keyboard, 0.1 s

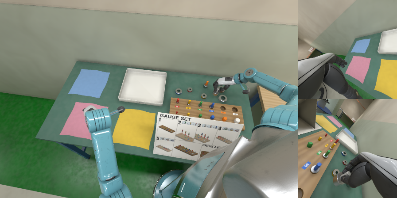R 440 874 594, -6 100 4, -93 -7 37, 3, tips 16 37 124, 21 57 125, 3 55 125. L -231 643 278, 0 100 0, 75 0 -66, 96, tips 15 12 123, 21 -106 124, 4 -106 125. Base. Camera 1834, -2 86 52, 100 2 0

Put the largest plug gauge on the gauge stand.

R> d17 f1 s14 q2 x3
